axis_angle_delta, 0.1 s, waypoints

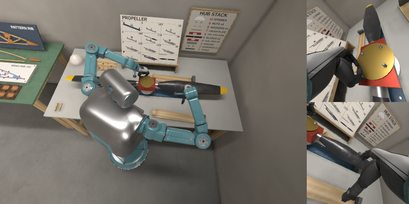R 451 -289 293, 0 0 -100, 97 26 0, 96, tips 15 -22 118, 21 115 118, 4 117 120. L 489 105 182, 1 0 -100, -86 51 0, 4, tips 18 -33 107, 19 -58 108, 6 -45 62. Base. Camera -155 -367 1199, 42 23 -88, 55 -83 4

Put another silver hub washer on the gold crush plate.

right position: 0.0 0.0 0.0; rotation: -0.05 -1.00 -0.02 0.4; thumb: 0.0 0.0 0.0
left position: -0.1 -0.1 0.0; rotation: 0.96 0.20 0.22 0.4; gripper: 0.0; thumb: 0.1 -0.3 -0.2; index: 0.1 0.5 -0.3; middle: 0.0 0.0 0.0
base: 0.0 0.0 0.0
